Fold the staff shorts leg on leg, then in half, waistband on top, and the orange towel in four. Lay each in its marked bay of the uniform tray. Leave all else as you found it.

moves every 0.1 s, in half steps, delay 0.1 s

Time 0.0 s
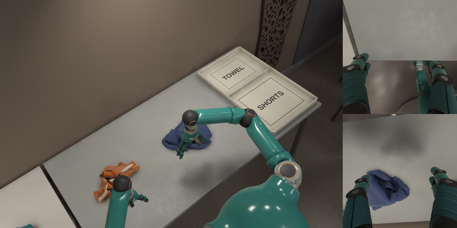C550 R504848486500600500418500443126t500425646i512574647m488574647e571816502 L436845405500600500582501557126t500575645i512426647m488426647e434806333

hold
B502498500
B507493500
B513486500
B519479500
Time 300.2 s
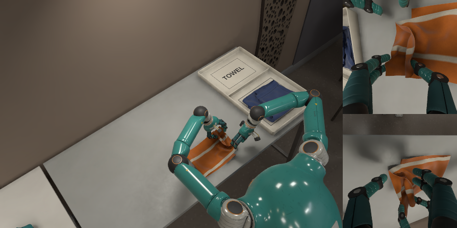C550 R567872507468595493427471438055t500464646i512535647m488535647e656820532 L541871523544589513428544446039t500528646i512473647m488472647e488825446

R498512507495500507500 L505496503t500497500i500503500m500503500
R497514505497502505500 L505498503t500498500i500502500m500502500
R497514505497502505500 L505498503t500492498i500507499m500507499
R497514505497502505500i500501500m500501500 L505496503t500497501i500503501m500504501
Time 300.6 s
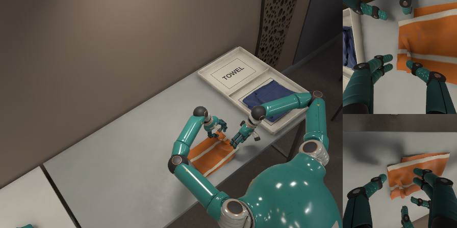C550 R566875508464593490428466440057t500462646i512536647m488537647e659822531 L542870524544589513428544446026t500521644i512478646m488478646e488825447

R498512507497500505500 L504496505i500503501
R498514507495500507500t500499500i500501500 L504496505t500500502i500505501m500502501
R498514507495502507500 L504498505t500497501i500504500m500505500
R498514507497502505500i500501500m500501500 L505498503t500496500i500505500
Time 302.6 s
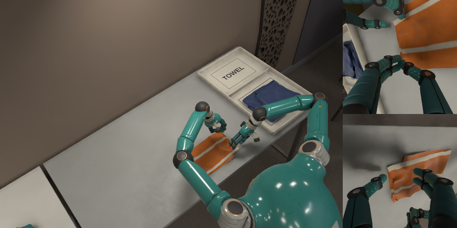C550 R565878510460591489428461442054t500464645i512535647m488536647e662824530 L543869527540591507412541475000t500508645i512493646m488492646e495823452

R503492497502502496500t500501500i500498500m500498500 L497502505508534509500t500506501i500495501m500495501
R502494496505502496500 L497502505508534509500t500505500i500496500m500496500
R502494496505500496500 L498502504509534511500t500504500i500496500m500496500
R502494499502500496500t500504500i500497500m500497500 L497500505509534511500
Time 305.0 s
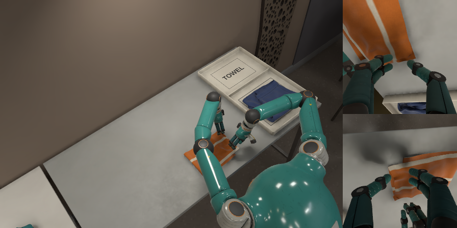C550 R564876507477597500421481442035t500474645i512526646m488526646e647823534 L541872531512599490482512598031t500524646i512477647m488477647e518818463

R496500498t500500501i500499500m500499500 L500506500503536503500t500501500i500499500m500499500
R496500498503500497500i500499500m500499500 L500506500503536503500m500499500
R496500498505500496500t500499500 L501506502503536503500
R496500498502502496500t500499500 L501506502503536500500
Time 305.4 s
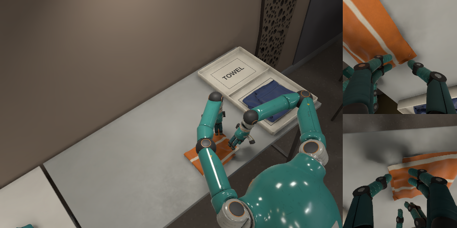C550 R564876507480598503420485441035t500474646i512526646m488526646e644823534 L541873531507599490509510599032t500525646i512476647m488476647e521819464

R496502498502502496500 L500508500502536499500
R497504500 L500510500500536497500
R496506498502500496500 L502510499500536497500
R496508498 L503510500502536499500
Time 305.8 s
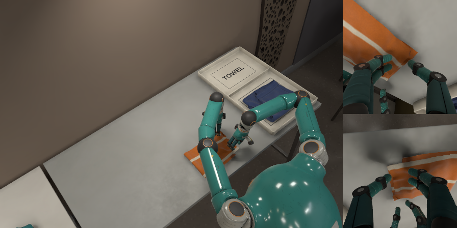C550 R563876507483598504420488442035t500473645i512526646m488526646e641823534 L541875531506599489536509593033t500525646i512476647m488476647e522819464

R494506500502500499500t500501500 L501510502502538499500
R497508500503500497500i500499500m500499500 L500510500502536499500
R497508500502500496500 L500512500502536499500
R494508500502500496500 L500512500500536497500
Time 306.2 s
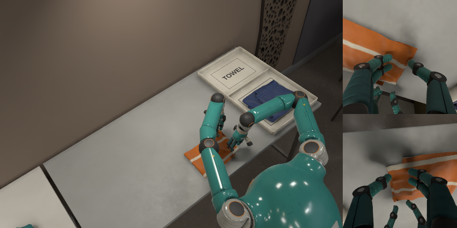C550 R562878507485599505419491442034t500474645i512525646m488525646e638824534 L541878531504599488560507579033t500525646i512476647m488476647e523821465

R494508500 L500512500499536498500
R496508498502500499500 L500512500500532500500
R497508500502502499500 L500510500502526499500
R497506500502502499500 L500508500502520499500
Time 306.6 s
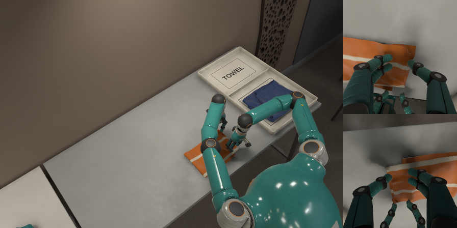C550 R561880507487599506419493442033t500474645i512525646m488525646e636825534 L541880531502599487578506563033t500525646i512476647m488476647e525822465

R497504500500500497500 L500506500502514499500
L501502502500508500500
L500500500
hold
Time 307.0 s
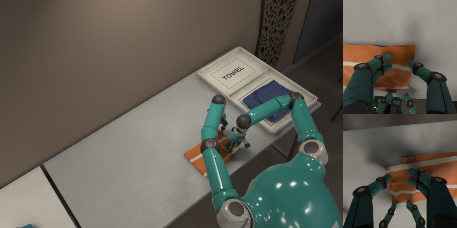C550 R561880507488599506419494442033t500474645i512525646m488525646e635825534 L541881531501599488582506557033t500525646i512476647m488476647e525822465

hold
R500504500 L497504500
R501508502501500502500 L497506500
R501510502 L496510498
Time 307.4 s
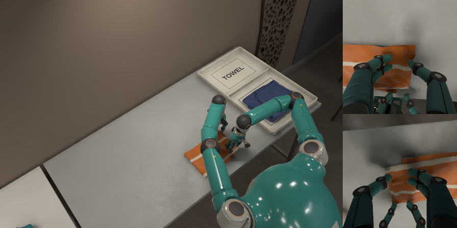C550 R561881507487599507419494442033t500474645i512525646m488525646e635826534 L541881531501599487582506557033t500525646i512476647m488476647e525822465

R498512501 L496510495
R498512501 L496510495
R498512501e500498500 L496508498t500499500i500501500m500501500
R500508500 L497506500
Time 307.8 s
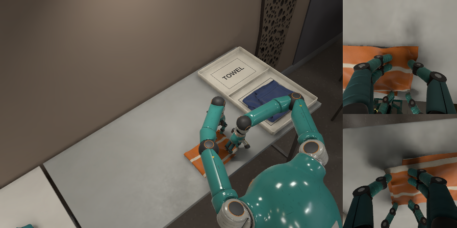C550 R561884507487599507419494442033t500474645i512525646m488525646e635826534 L540884530501599488582506557032t500525646i512476647m488476647e523824464

R500504500 L499506498
R500504500502500499500
hold
hold
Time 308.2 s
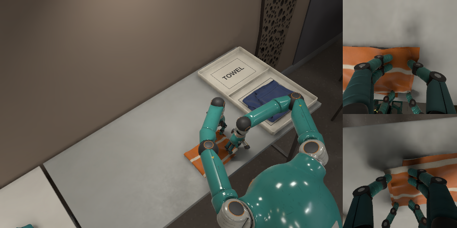C550 R560885507488599508419494442033t500474645i512525646m488525646e635826534 L540884530501599488582506557031t500524645i512477647m488477647e523824464

hold
L500502500
R500504500 L500504500
R500508500 L500508500500500497500
R500510500 L500510500
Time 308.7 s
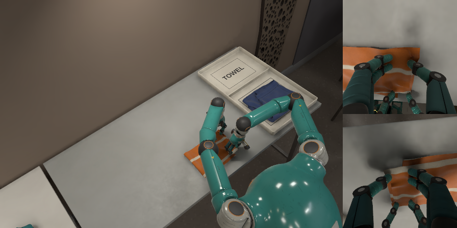C550 R561885507488599508419494442033t500474645i512525646m488525646e635827534 L540885530502599488582506557031t500524645i512477647m488477647e523825464

R500510500 L500508500500500500500
R500510500498500501500 L500508500
R500496500500500500500 L500500500i500499500
hold
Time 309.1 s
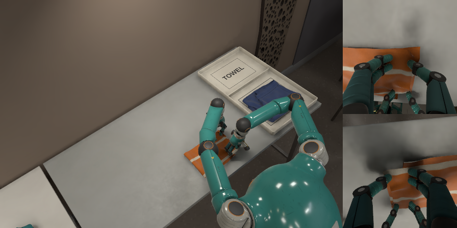C550 R561887507488599507419494442033t500474645i512525646m488525646e635828534 L540886530502599488582506557031t500524645i512477646m488477647e523825464

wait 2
L500500500
Li500499501
R498502501498500501500
R498504501 L500504500
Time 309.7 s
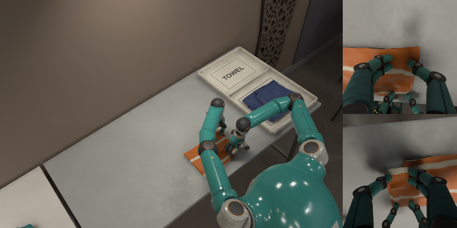C550 R560886507488599507419494442033t500474645i512525646m488525646e635827534 L540886530502599488582506557031t500524645i512477646m488477647e522825464

R500506500
R500506500 L499506498
R498506501
R498506501
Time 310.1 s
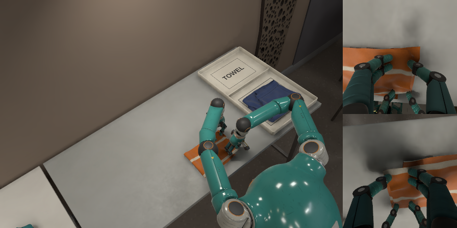C550 R560887507487599507419494442033t500474645i512525646m488525646e635828534 L540886530502599488582506557031t500524645i512477646m488477647e522825464

R498506501 L500506500
R500508500 Li500498501
R499506498t500501500 Lt500499499i500501500m500502499
R497506497t500508498i500494499m500494499 L499508498t500494498i500504499m500505498
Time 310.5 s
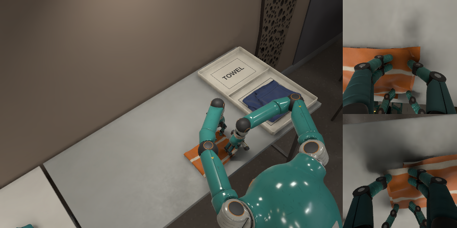C550 R560888507487599507419494442033t500475645i512525646m488525646e635828534 L540886530501599488582506557030t500524645i512477646m488477647e522825464

R495506497t500514495i500490497m500489497 L496506495t500489497i500508498m500509498
Rt500517494i500488496m500487496 L495506497t500484495i500512497m500512497
R496504498t500513496i500489497m500489497 L496506498t500486495i500511497m500511497
R497502497t500508498i500492499m500492499 L497504497t500489496i500510498m500509497
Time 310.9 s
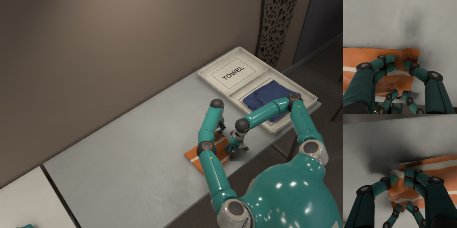C550 R559888506487599507419494442007t500490640i512515643m488513643e634829534 L539887529502599488582506557006t500510641i512486644m488488644e521825464

R495502497t500506499i500493499m500494499 L496504495t500493498i500508498m500507498
R495504497t500505499i500493499m500495499 L495504497i500507499
R495504497t500506499i500493499m500495499 L495506497t500494499i500506499m500506499
R496504498m500494499 L495506497t500493498i500507499
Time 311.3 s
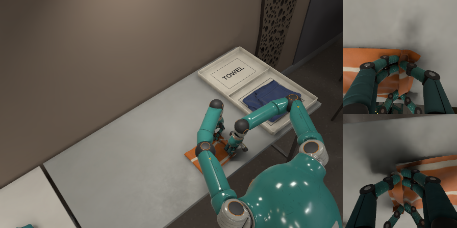C550 R558888506487599507419494442000t500493641i512510643m488510644e633829534 L538887528502599488582506557000t500507641i512491643m488492643e519825463

R496506498t500507498i500494499 L495506497m500505499
R495506497i500493498m500492497 L493508495t500493497i500507498
R495506497t500508497i500493498m500492497 L493508495t500492497i500507498m500506498
R495506497i500493498 L493508495i500507498
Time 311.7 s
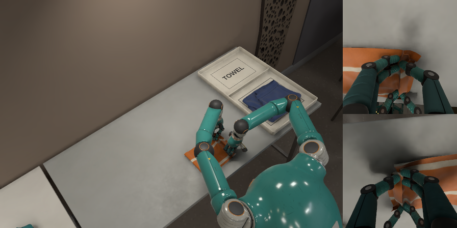C550 R557888505487599507419494442000t500493641i512509644m488510644e631830534 L537886528502599488582505557000t500507641i512492644m488494643e517825463

L495508497
Rt500509497i500493498 Li500508498
R499506498m500491497 L496508498i500508497m500506498
Lt500491496
Rt500509496i500492497 L496508498
Rt500510496m500490496
hold
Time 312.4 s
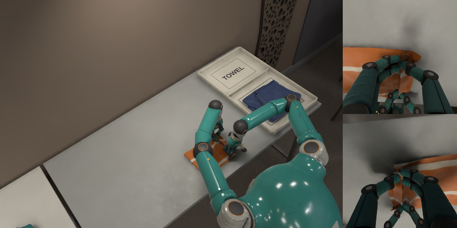C550 R557888505487599507419494442000t500493642i512509644m488510645e631830534 L537886527502599488582505557000t500507642i512492644m488494644e516825462

R499504498500498500500 L496504498
R499496498i500491497 L496498498498500501500
R497486497498498501500 L496488498497500503500m500507497
R496476495497498503500 L495478497495500504500i500508497
R495470494498500504500t500510495m500489496 L495472494495502504500t500491496
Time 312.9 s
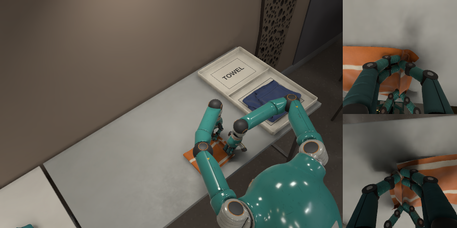C550 R556885504486599506420492441000t500493643i512509645m488510645e631828534 L536884527500599486582508557000t500506642i512493644m488494644e517824463

R492470491497500503500i500491496 L493472492
R491470489t500511495 L491472489498500501500
R488472486 L488474486i500508497
R487474485 L488474486t500491496
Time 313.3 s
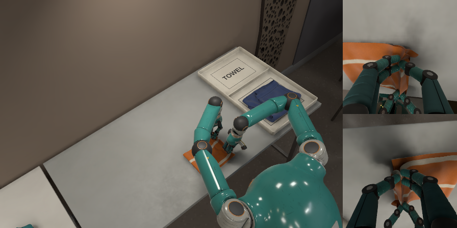C550 R554878501485599504420490441000t500493643i512509645m488510646e629825534 L534877524499599485582510557000t500506642i512493645m488494644e514820462

R485476483i500490496 L487476485
R487478485 L487478485m500508497
R487482485 L487484485
R488486486m500489495 L488488489t500490496
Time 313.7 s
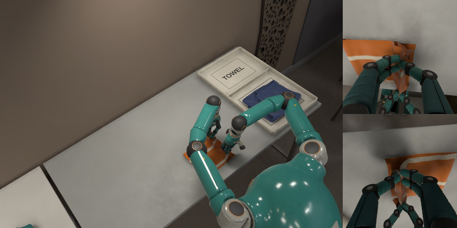C550 R551873498485599504420490441000t500493643i512509645m488510646e624823533 L531873521499599485582510556000t500506642i512493645m488494644e508818459

R492492488 L492492491
R495496491 L495494494i500509496
R497498497 Lt500490495i500510496m500509496
Lm500510496
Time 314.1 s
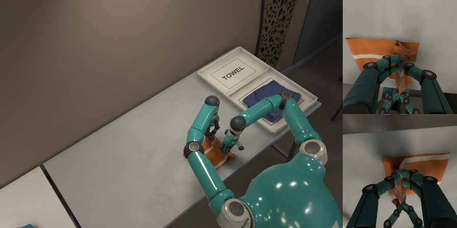C550 R550872497485599504420490441000t500493643i512508645m488510646e622823533 L530872520499599485582510556000t500505643i512493645m488493645e506817458

hold
hold
R493488492502500499500 L493490492t500489495
R484476485 L484478485
R473466476502500499500 L476468479502500499500
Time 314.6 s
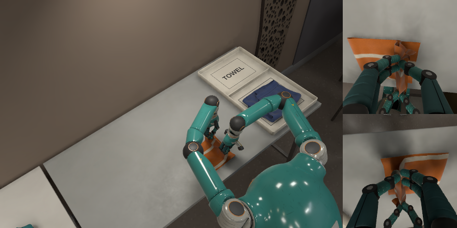C550 R548870495485599505420491441000t500493643i512508645m488510646e619821532 L529869518498599485582510557000t500505643i512493645m488494645e504816457

R469462471503500497500 L470464475503500497500i500511496m500510496
R467460468 L468460472t500489494
R465462469502502499500 L466462471500498497500i500511495
R465462469502502499500 L465464472502498496500t500488494m500511495
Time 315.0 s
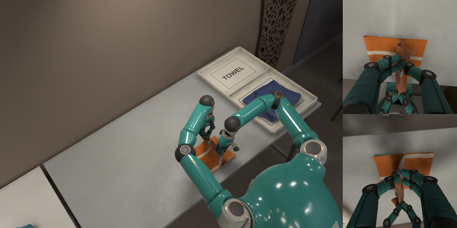C550 R541861489487599506419493442000t500493643i512508645m488510646e608816529 L522861513500599486582508557000t500505643i512493646m488494645e495812451

R462462469503500497500 L462464472i500511495
R461464468 L461466471502500499500
R459466469502500499500 L461466471502500499500e465476464
R459468469503500497500 L459466472500500497500e470464463
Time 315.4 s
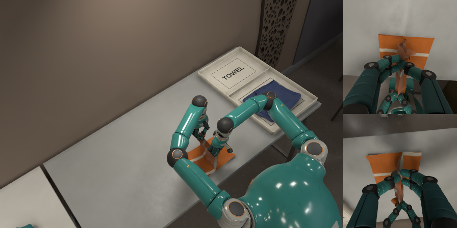C550 R531852482489599508419495442000t500493643i512508645m488510646e596811523 L513853505502599488582505557000t500505643i512493646m488494645e486808444

R459468469503500497500 L458466473502500496500
R458468470503500497500e454470463 L456468472
R458468470e459456459 L456468472503500497500
R457472469503502497500e464446457 L455472470
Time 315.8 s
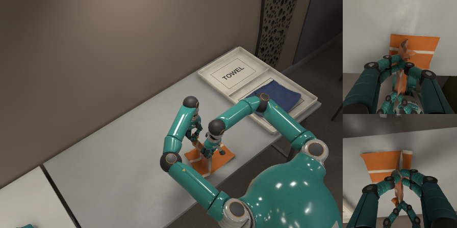C550 R523846476491599510419498442000t500493643i512508645m488510646e586804515 L505846500504599490582502557000t500505643i512493646m488494645e480803436

R454478466 L452478467502500496500
R453492464502500496500 L451492466502498496500
R451504466502500496500 L450502467502498496500
R451516466503500497500 L451516469502500496500
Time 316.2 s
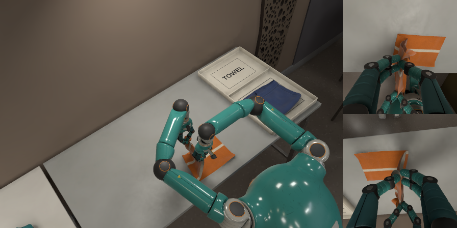C550 R513844468494599511418502442000t500493643i512508645m488510646e577799504 L494844492507599492581499558000t500505643i512493646m488494645e473802426

R454524469505500496500 L454524469503500495500
R457530469505500496500 L455530470505500496500
R459534469503500497500 L456532472505500496500
R465534475503500497500 L465534478
